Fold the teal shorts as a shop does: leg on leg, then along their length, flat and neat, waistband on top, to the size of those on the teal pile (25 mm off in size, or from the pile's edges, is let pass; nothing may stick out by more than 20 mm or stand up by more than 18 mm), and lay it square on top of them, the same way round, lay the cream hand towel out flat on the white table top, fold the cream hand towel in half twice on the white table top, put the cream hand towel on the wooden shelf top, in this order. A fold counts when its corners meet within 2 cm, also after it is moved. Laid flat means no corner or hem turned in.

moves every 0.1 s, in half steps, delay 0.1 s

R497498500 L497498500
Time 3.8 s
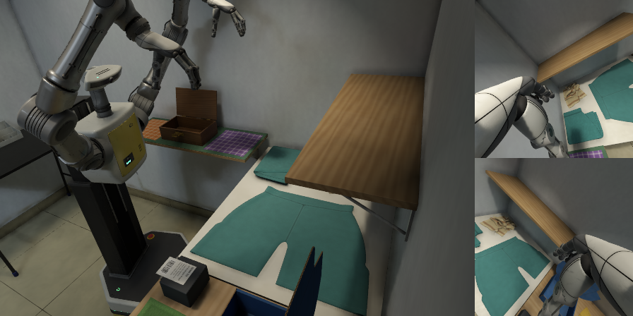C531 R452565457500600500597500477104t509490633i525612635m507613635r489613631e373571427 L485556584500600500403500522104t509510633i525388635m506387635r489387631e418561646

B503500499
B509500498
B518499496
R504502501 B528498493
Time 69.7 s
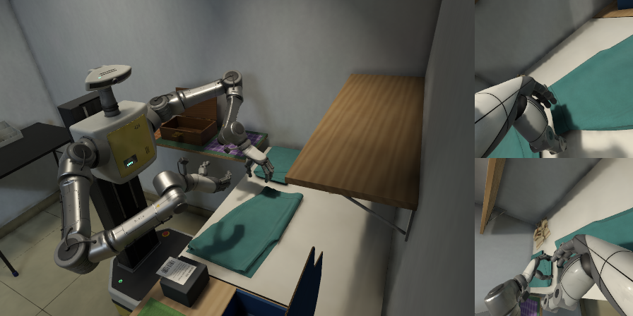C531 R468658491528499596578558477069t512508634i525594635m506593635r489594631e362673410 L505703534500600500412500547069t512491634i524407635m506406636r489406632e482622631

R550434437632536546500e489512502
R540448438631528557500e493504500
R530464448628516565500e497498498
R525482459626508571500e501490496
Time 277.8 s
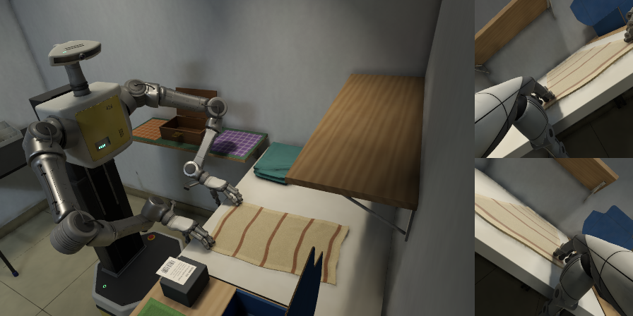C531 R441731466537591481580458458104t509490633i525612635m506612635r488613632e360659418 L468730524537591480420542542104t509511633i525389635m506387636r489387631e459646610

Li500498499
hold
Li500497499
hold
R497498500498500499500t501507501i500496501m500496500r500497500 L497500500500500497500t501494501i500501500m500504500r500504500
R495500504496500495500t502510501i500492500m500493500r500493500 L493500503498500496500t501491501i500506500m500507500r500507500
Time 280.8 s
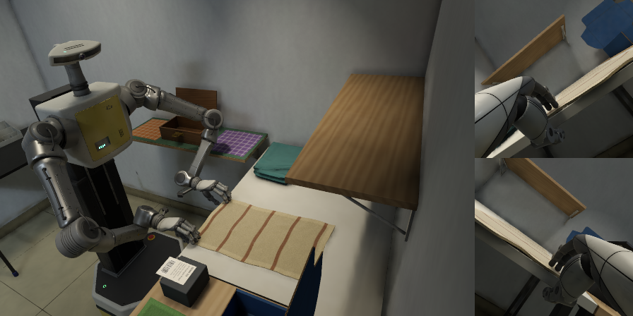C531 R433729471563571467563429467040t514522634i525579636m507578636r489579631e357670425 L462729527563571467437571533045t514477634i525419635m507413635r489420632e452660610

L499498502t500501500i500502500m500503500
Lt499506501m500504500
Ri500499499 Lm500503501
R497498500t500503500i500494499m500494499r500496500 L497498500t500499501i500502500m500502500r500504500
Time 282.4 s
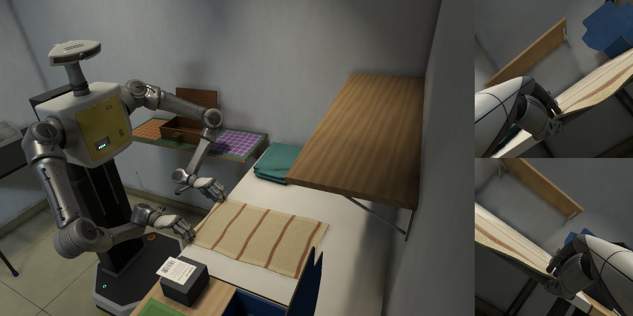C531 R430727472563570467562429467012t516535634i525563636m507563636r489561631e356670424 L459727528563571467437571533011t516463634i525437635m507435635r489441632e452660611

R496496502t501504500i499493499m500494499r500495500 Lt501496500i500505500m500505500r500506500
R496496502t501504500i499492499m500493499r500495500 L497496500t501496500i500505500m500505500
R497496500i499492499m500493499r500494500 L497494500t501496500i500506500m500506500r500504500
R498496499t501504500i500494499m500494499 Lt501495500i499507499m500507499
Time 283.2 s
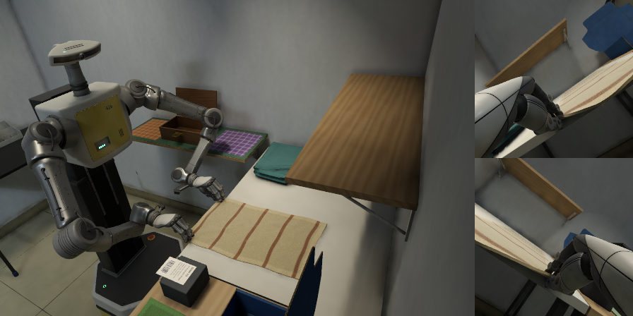C531 R430725472563570467562429467001t516538636i526555636m507556637r489552632e355670424 L458725528563571467437571533002t516462636i526444636m507442637r489449631e452660612

Rt505540480i493477489m498485492 Lt506458480i494522490m498514492
Rt506542478i493476488m499485492 Lt506454476i493526487m498516491
Rt506542478i493476488 Lt506455476
Rt506541478 Lt506455476
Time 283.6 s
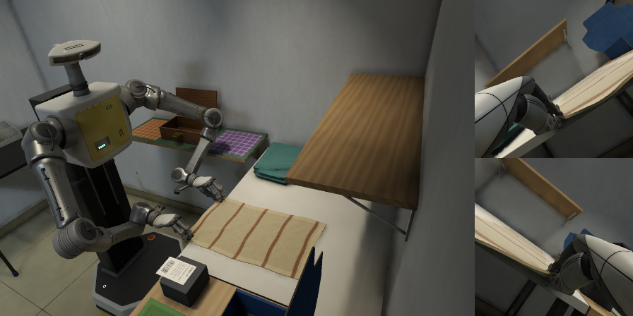C531 R430725472563570467562429467000t517540635i525553635m505554636r489552632e355670424 L458725528563571467437571533000t517459635i526444636m504443636r489449631e452660612

Rt505540478 Lt506456476
Rt505540479 Lt506456476
Rt505540479 Lt506456476
R500498500t505540479 L500498500t506456476
R500492500502500501500t505540479 L503492500t506456476
R501484498500500503500t505540479e507484493 L504486498500500503500t506456476
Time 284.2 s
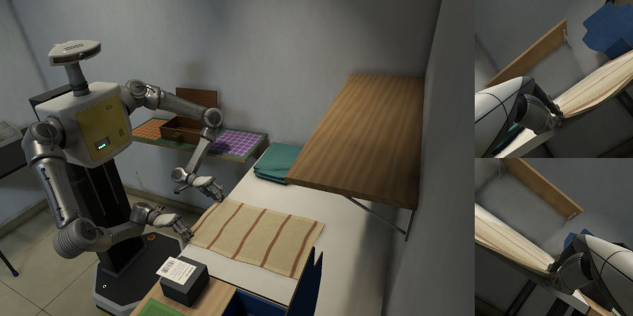C531 R430725472563571467563429467000t517541634i526553635m502551635r489550631e355670424 L458725528563571467437571533000t517459635i526444636m502443636r489449631e452660612

R505474496502500504500t505540479e511478488 L507476497502500504500t506456476m503514493
R508468496504500505500t505540479e509474484 L508466496504500505500t506456476
R511460495503500507500t505540479 L511460495503500507500t506456476
R512456494504500508500t505540479 L513456492504500508500t506456476
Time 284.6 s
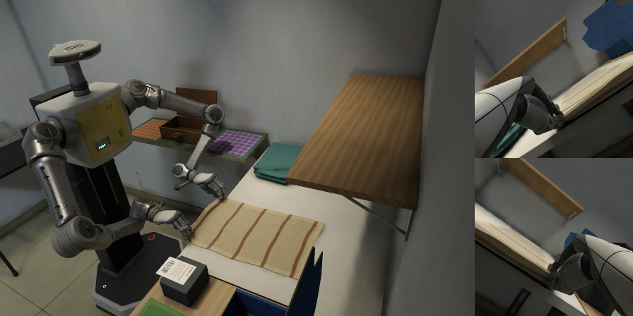C531 R431720472560573469565432466000t517541634i526553635m503551635r489550631e357666422 L460720527560573468435568534000t517459635i525444636m506443636r489449631e454656613

R514454491504500508500t505540479 L516456492506500509500t506456476
R514456491506500509500t505540479e510462480 L517454490504500508500t506456476e518456503
R517456490506500509500t505540479e513458482 L517456490504500508500t506456476e518454503
R520456490505500511500t505540479 L518456488505500511500t506456476e516452504
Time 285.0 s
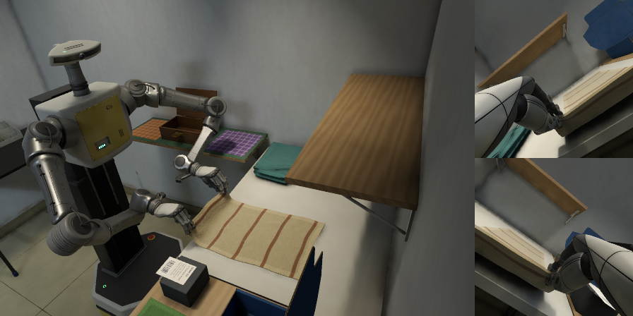C531 R435711470555578472569438463000t517541634i526553635m503551635r489550631e358659418 L464711526555578471431562536000t517459635i525444636m507443636r489449631e457647615

R520456490505500511500t505540479 L520456490506500512500t506456476e515450506
R521458488506500512500t505540479 L520458490506500512500t506456476e514452505
R522458486506500512500t505540479 L523458489507500510500t506456476e513450502
R524458488506500512500t505540479 L524458488506500512500t506456476
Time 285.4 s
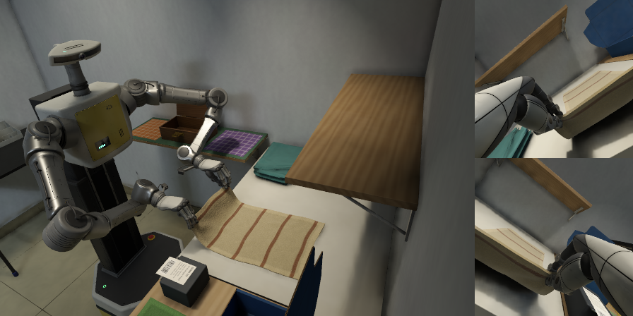C531 R439702467548584475575446461000t517542634i526553635m503551635r489550631e360651414 L468702523548584475425554539000t517459635i525444636m507443636r489449631e460637616

R524458488506500512500t505540479 L525460486508500513500t506456476
R524460488507500515500t505540479 L525460486507500515500t506456476
R526462484508500516500t505540479e509450487 L525460486508500516500t506456476
R526462484510500517500t505540479e511446488 L525460486510500517500t506456476
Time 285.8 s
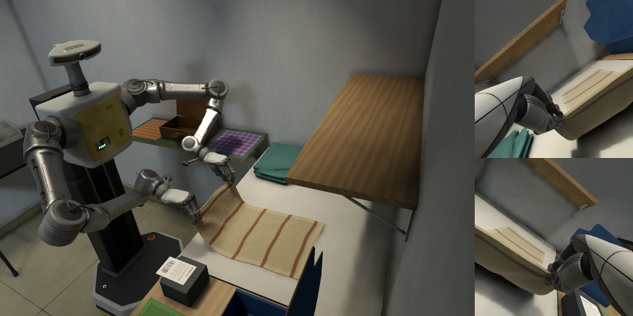C531 R445695465539590479580456458000t517542634i526553635m503551635r489550631e362642411 L474695520539590479420544541000t517459635i525444636m507444636r489449631e462626617

R526462484510500517500t505540479e510446490 L528462485510500517500t506456476
R528462485510500517500t505540479 L529464484510500517500t506456476
R528466485508500516500t505540479 L528468485510500517500t506456476
R522472486508500516500t505540478 L521472488508500516500t506456476e504450488
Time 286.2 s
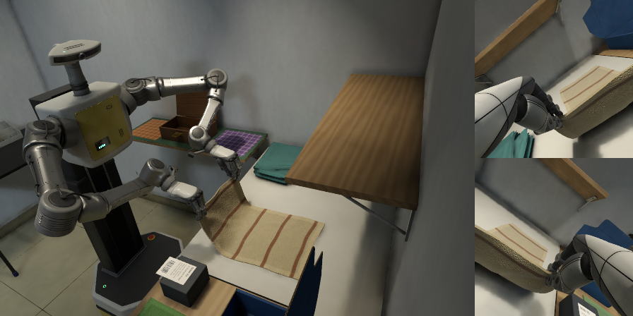C531 R451687462527595486584470456000t517542634i526553635m503551635r489550631e364631409 L480687517527595486415530544000t517459635i525444636m507444636r489449631e464614616

R517478490506500512500t505539478 L516478492506500512500t506456476
R511484495504500508500t505539478 L512484494504500508500t506456476
R504492498t505539478 Lt506456476
Rt505539478 Lt506456476
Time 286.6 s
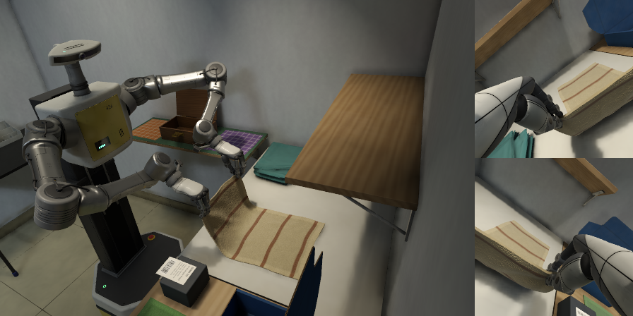C531 R454684460519598490587479455000t517542634i526553635m503551635r489550631e366624409 L483684516519598490413521545000t517459635i525444636m507444636r489449631e464606614

R497498500t505539478 L497498500t506456476
Rt505539479 Lt506456476
Rt505539479 Lt506456476
Rt505539478 Lt506456476
R497500500t505539478 Lt506456476
Rt505539478 Lt506456476
Rt505539478 Lt506456476
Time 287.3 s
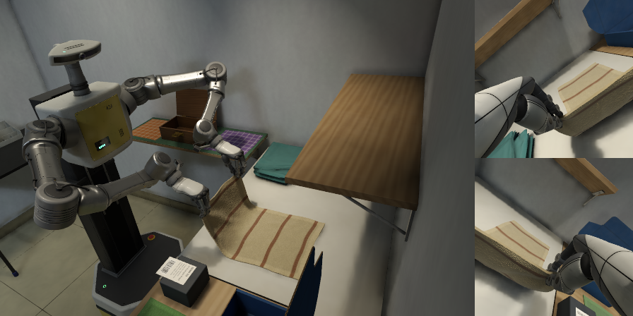C531 R454684460519598490587479455000t517542634i526553636m503551635r489550631e366624409 L483684516519598490413521545000t517459635i525444636m507444636r489449631e464606614

Rt505539479 Lt506456476
Rt505539479 Lt506456476
Rt505539478 Lt506456476
Rt505539478 Lt506456476 B503500500
Rt505539478 Lt506456476 B510500500
Rt505539478 Lt506456476 B520500500
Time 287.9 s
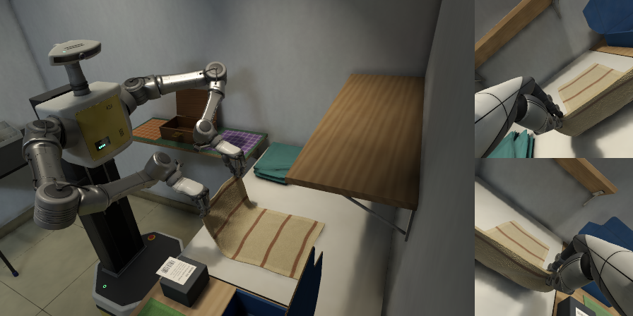C531 R454684460519598490586478455000t517542634i526553636m503551635r489550631e366624408 L483683515519598490413521545000t517459635i525444636m507444636r489449631e464606614

Rt505539479 Lt506456476 B530500500
Rt505539479 Lt506456476 B538500499
Rt505539478 Lt506456476 B544500499
Rt505539478 Lt506456476 B547499499
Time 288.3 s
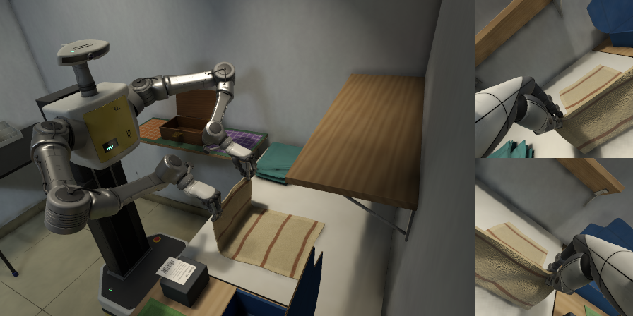C531 R467684453519598490586479454000t517542634i526553636m503551635r489550631e376624403 L496684509519598490413521545000t517459635i525444636m507444636r489449631e475606608

Rt505539478 Lt506456476 B549499500
Rt505539479 Lt506456476 B548500500
Rt505539479 Lt506456476 B544500499
Rt505539478 Lt506456476 B538500499
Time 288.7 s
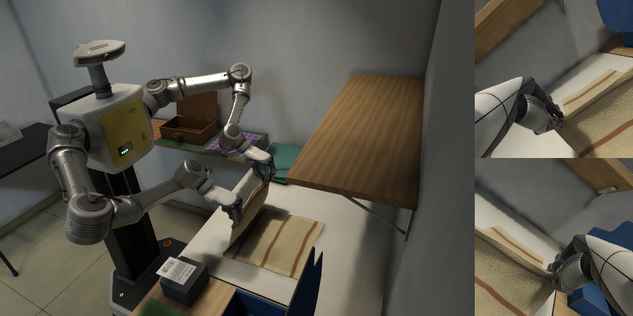C531 R485684443519598490586479454000t517542634i526553636m503551635r489550631e394624393 L514684499519598490413521545000t517459635i525444636m507444636r489449631e493606599

Rt505539478 Lt506456476 B531500500
R494496501500500500500t505539478 Lt506456476 B522500500
Rt505539479 Lt506456476 B512500499
R494496501t505539479 Lt506456476
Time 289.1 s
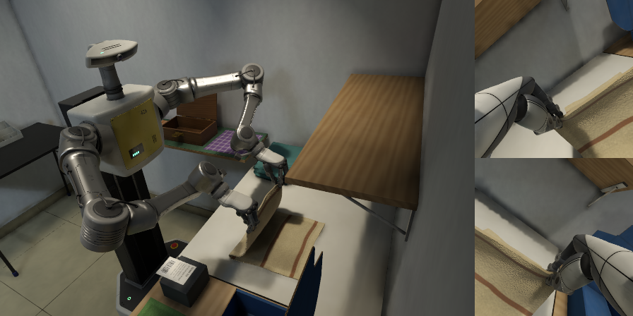C531 R495684437518598490586479454000t517542634i526553636m503551635r489550631e406624387 L525684493518598490413521545000t517459635i525444636m507444636r489449631e505606592

Rt505539478 Lt506456476
Rt505539478 Lt506456476
Rt505539478 Lt506456476
Rt505539479 Lt506456476
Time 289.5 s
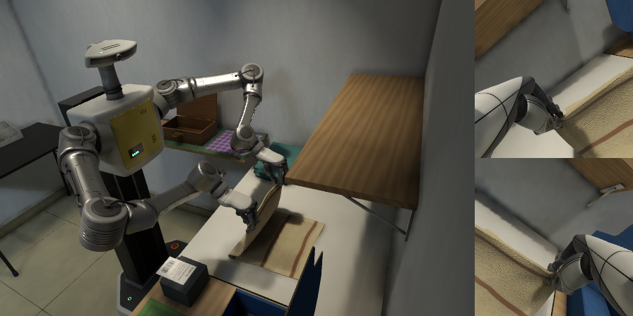C531 R495684437519598490586479454000t517542634i526553636m503551635r489550631e407624386 L524683493519598490414521545000t517459635i525444636m507444636r489449631e506606592

Rt505539479 Lt506456476
Rt505539478 Lt506456476
Rt505539478 Lt506456476
Rt505539478 Lt506456476
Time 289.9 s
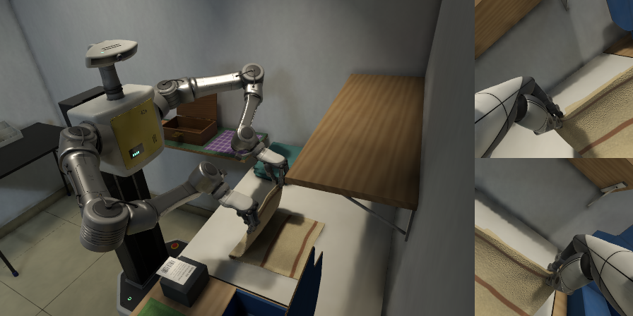C531 R495684437518598490586479454000t517542634i526553636m503551635r489550631e407624386 L525684493519598490414521546000t517459635i525444636m507444636r489449631e506606592

Rt505539479 Lt506456476
Rt505539479 Lt506456476
Rt505539478 Lt506456476
Rt505539478 Lt506456476
Rt505539478 Lt506456476
Rt505539479 Lt506456476
Rt505539479 Lt506456476
Rt505539478 Lt506456476
R499494502t505539478 L502494501t506456476
R502488501500500503500t505539478 L504488501502500501500t506456476
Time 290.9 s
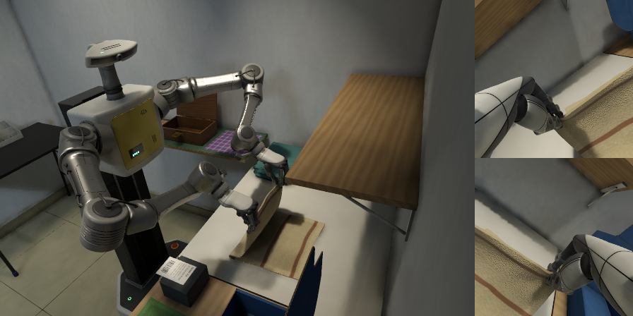C531 R495684437519598490586479454000t517542634i526553636m503551635r489550631e407624386 L525684493519598490414521546000t517459635i525444636m507444636r489449631e506606592

R506484502502498504500t505539479 L509484501502500504500t506456476
R509482501504498505500t505539479 L512482501503498507500t506456476
R514482498504500508500t505539478 L517484497504498508500t506456476
R517484493505500511500t505539478 L520486492506500509500t506456476
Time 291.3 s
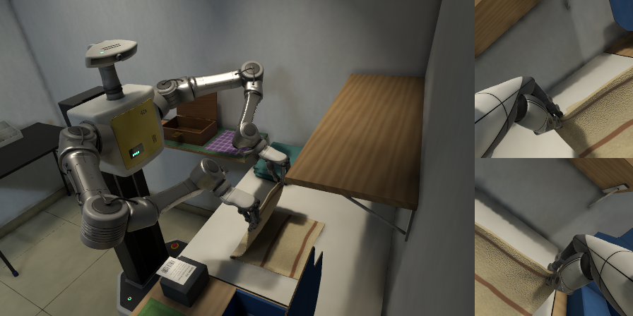C531 R497681438516598492587482455000t517542634i526554636m503551635r489550631e408622387 L527681493516598491413518545000t517459635i525444636m507444636r489449631e506603592

R520490490506500512500t505539478 L523492489507500510500t506456476
R523494489506500512500t505539478 L524492488508500513500t506456476
R524498488506500509500t505539478 L521496488506500512500t506456476
R518502488506500509500t505539478 L518500488506500509500t506456476e503488472
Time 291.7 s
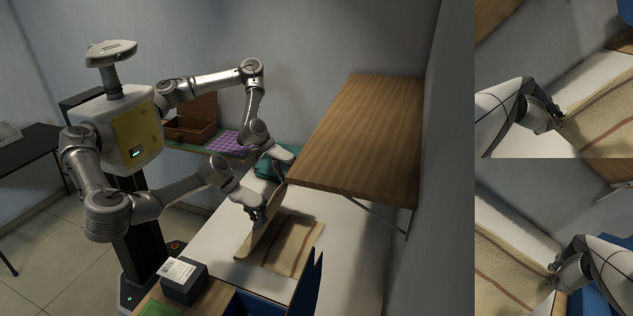C531 R501680436507600496588491454000t517542634i526554636m503551635r489550631e410618388 L531680491508600496412508546000t517459635i525444636m507444636r489449631e506599589

R514508491504500508500t505539478 L516508492504500508500t506456476e503494472
R514512491504500508500t505539478 L516512492503500507500t506456476
R513518492503500507500t505539478e511502508 L513518492504500505500t506456476
R512522494504500505500t505539478e513506509 L512524494504500505500t506456476
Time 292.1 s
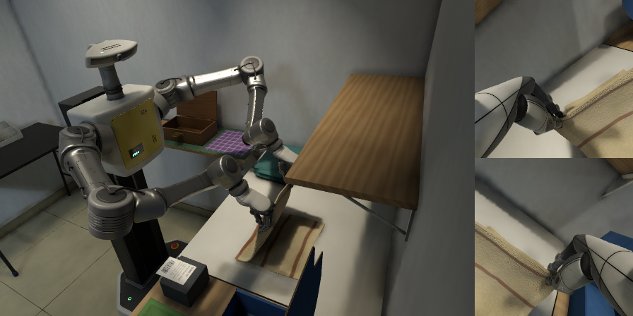C531 R505682434501600500589499454000t517542634i526554636m503551634r489550631e413617389 L535682489501600499411501546000t517459635i525444636m507444636r489449631e507597585

R509526494502500504500t505539479e513510509 L508526496502500504500t506456476
R505526496t505539479 L504526498502500504500t506456476
R501520498500500500500t505539478 L503520500t506456476
R500514500t505539478 L501512498t506455476
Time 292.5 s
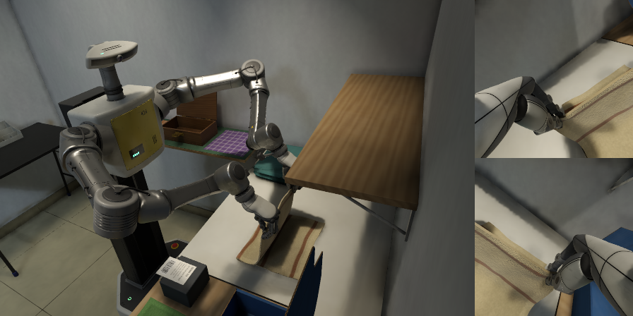C531 R507687432497600501589503454000t517542634i526554636m503551634r489550631e414619391 L538687488497600502411497546000t517459635i525445636m507444636r489449631e507600581

Rt505539478 L500506500t506455476
Rt505539479 Lt506455476
Rt505539479 Lt506455476
Rt505539478 Lt506455476
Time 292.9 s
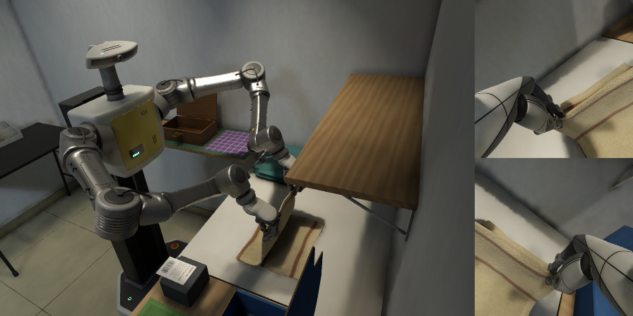C531 R508689432497600501589503454000t517542634i526554636m503551634r489550631e415620391 L538689488497600502411497546000t517459635i525444636m507444636r489449631e508601581

Rt505539478 L497498500t506455476
Rt505539478 Lt506455476
Rt505539479 Lt506455476
Rt505539479 Lt506455476
Rt505539478 Lt506455476
Rt505539478 Lt506455476
Rt505539478 Lt506455476
Rt505539479 Lt506455476
R494498501t505539479 L496496502t506455476
R490496503t505539478 L492494504498500499500t506455476
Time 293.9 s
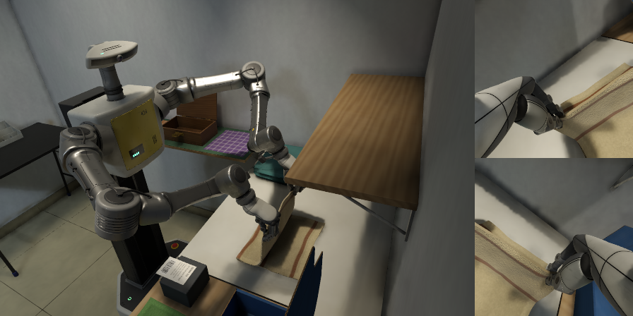C531 R508689432497600501589503454000t517542634i526554636m503551634r489550631e415620391 L538690488497600502411497546000t517459635i525444636m507444636r489449631e508602581

R486492505t505539478 L487492508t506455476
R481488509498500496500t505539478 L480490510498500496500t506455476
R476486512496500495500t505539479 L475486511498500496500t506455476
R471486513498500496500t505539479 L473484513498500496500t506455476e499494509
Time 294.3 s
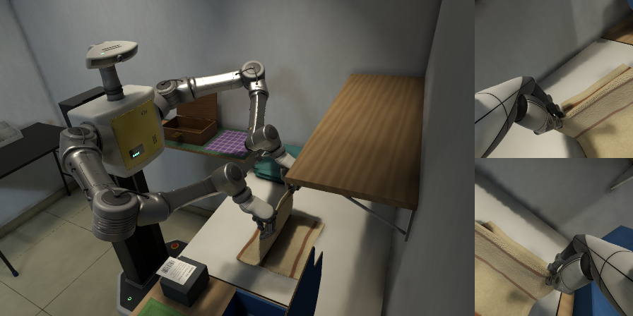C531 R505688434499600500589501454000t517542634i526554636m503551634r489550631e413620390 L535688489499600500411499546000t517459635i525444636m507444636r489449631e507601583

R469484515498500496500t505539478 L472482515497500493500t506455476e498492516
R468482517496500495500t505539478 L469482515497500493500t506456476e498496513
R468482517496500495500t505539479 L469484515498500496500t506456476e497498518
R471482516498500496500t505539479 L472482515498500496500t506456476e497496518
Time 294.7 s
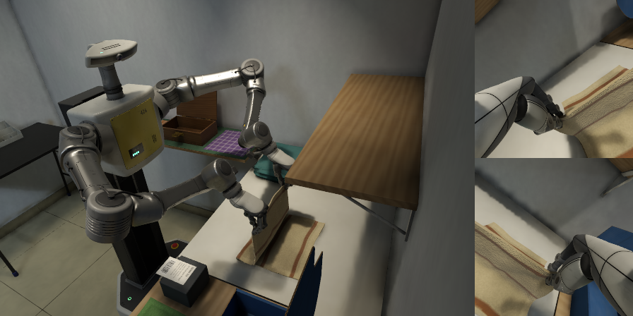C531 R499684437503600498589496454000t517542634i526554636m503551634r489550631e411619388 L530685492503600498411504546000t517459635i525444636m507444636r489449631e507600587

R472482515498500496500t505539479 L469482515498500496500t506456476e497496515
R472480515498500496500t505539479 L469480515498500496500t506456476e498494513
R469480515498500496500t505539479 L471480516498500496500t506456476e497496515
R469476515496500495500t505539479 L472476515496500495500t506456476e496492512
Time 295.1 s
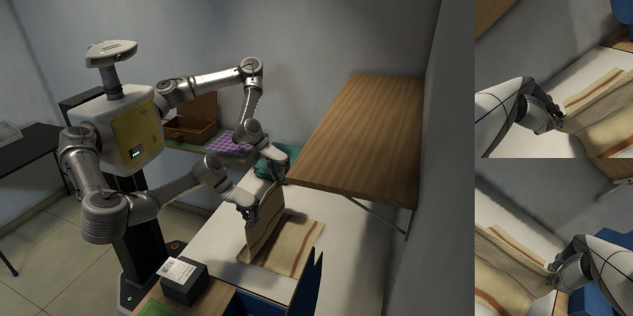C531 R493681440507600497589493454000t517543634i526554636m503551635r489550631e409618387 L524681495507600496411508546000t517459635i525444636m507444636r489449631e506599591

R471476513496500495500t505539479 L472476515499500494500t506456476
R472474515498500496500t505539479 L473472513499500494500t506456476
R472478515498500496500t505539479 L471478513498500496500t506456476
R472478515498500496500t505539479 L471480513498500496500t506456476
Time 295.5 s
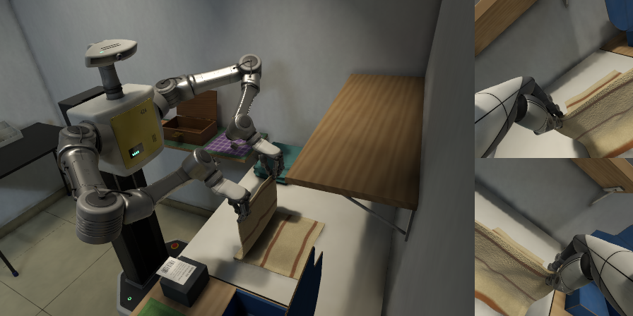C531 R487676443511599495588488454000t517543634i526554636m503551635r489550631e407617386 L518676498511599495412512546000t517459635i525444636m507444636r489449631e505597595

R471484513t505539479 L471486516t506456476
R469492515t505539479 L468492517t506456476
R469502515t505539479 L469502515t506456476
R472510515t505539479 L472510515t506456476
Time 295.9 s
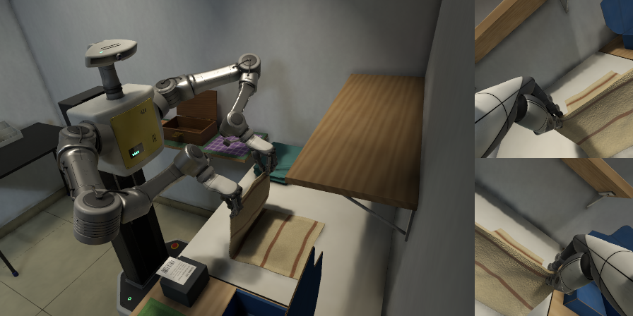C531 R481673446512599494588486454000t517543634i526554636m503551635r489550631e406617385 L512673501512599494412514545000t517459635i525444636m507444636r489449631e504596597

R483514510t505539479e502508501 L484514508500500500500t506456476
R501516498t505539479e503504502 L503516500t506456476
R518516488t505539479 L518516488t506456476e505504489
R529514484t505539479 L529514484t506456476e504502484
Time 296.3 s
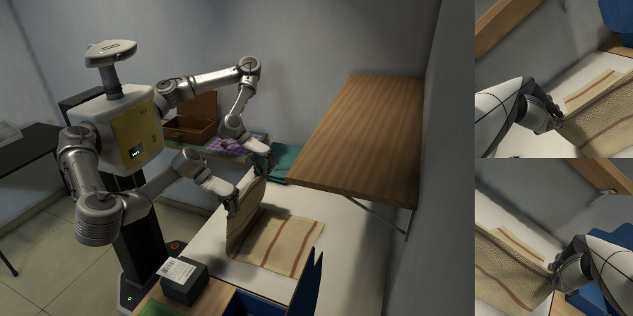C531 R480677447512599494588487454000t517543634i526554636m503551635r489550631e406618385 L511677502512599494412514545000t517459635i525444636m507444636r489449631e504599598

R533510482t505539479 L533508482t506456476e503506485
R532504483t505539479 L532504483t506456476e504502488
R529500484500500500500t505539479 L529502484499500502500t506456476
R530500482502500501500t505539479 L529500484500500503500t506456476
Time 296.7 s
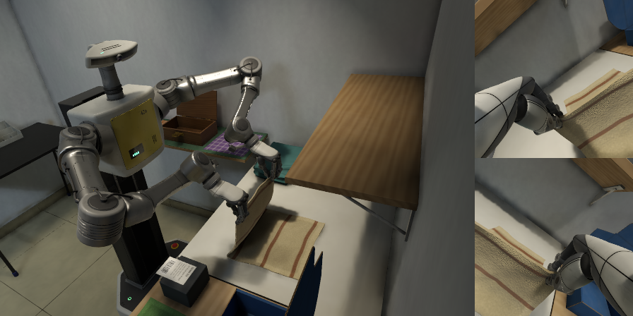C531 R487679443511599494588487454000t517543634i526554636m503551635r489550631e407619386 L518679498512599494412513545000t517459635i525444636m507444636r489449631e505600595

R532500483502500504500t505539479 L532500483502500504500t506456476
R532500483502500504500t505539479 L533498482502500504500t506456476
R529500484502500504500t505539479 L529498484502500504500t506456476
R526500484502500504500t505539479 L526498484502500504500t506456476
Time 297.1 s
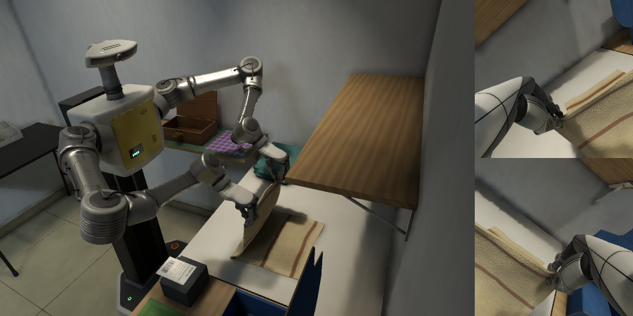C531 R494680439508600495588491454000t517543634i526554636m503551635r489550631e408618387 L525680494508600496411510545000t517459635i525444636m507444636r489449631e506599592

R523502485504500505500t505539479e511492505 L522502486504502505500t506456476e504492478
R522508486504500505500t505539479e511494505 L523508489504500505500t506456476e504494481
R520514490504500505500t505539479 L520514490503500507500t506456476e504504478
R519522491503500507500t505539479 L520522490503500507500t506456476e505510476
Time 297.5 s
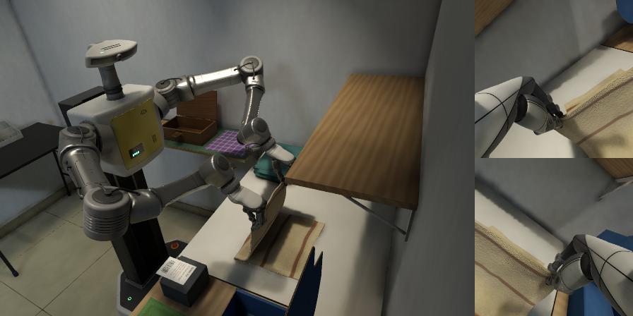C531 R500681436504600498589496454000t517543634i526554636m503551634r489550631e410617388 L531681492504600498411505546000t517459635i525444636m507444636r489449631e506597588

R516526492504500508500t505539479 L517526490503500507500t506456476
R513528492504500505500t505539479 L513528492504500505500t506456476
R509524494504500505500t505539479 L508526496504500505500t506455476
R506518495502500504500t505539479 L505518496502500504500t506455476
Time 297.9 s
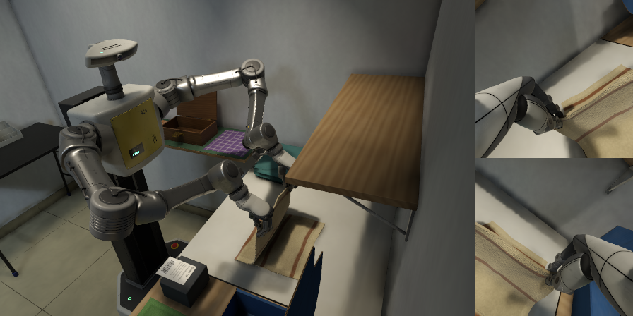C531 R503687435499600501589502454000t517543634i526554636m503551634r489550631e412619389 L534687490499600501411499546000t517459635i525444636m507444636r489449631e507599584

R502510497t505539479 L503510500500500503500t506455476
Rt505539479 Lt506455476
R497498500500500500500t505539479 Lt506455476
Rt505539479 Lt506455476
R497498500t505539479 Lt506455476
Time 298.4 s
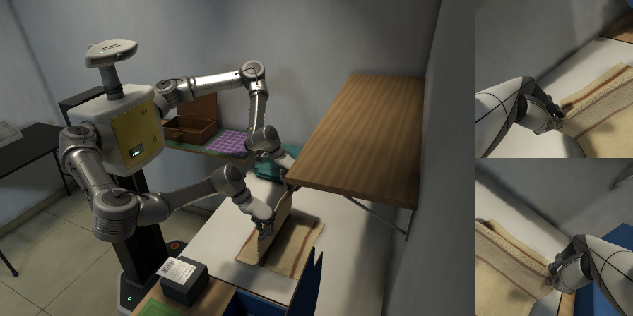C531 R504689434497600502589503454000t517543634i526554636m503551634r489550631e413620390 L535689489497600501411497546000t517459635i525444636m507444636r489449631e507601583

Rt505539479 Lt506455476
Rt505539479 Lt506455476
Rt505539479 Lt506455476
Rt505539479 Lt506455476
Rt505539479 Lt506455476
Rt505539479 L498498499t506455476
R501500498t505539479 L501502498502500501500t506455476
R504504498502500501500t505539479 L502504497t506455476
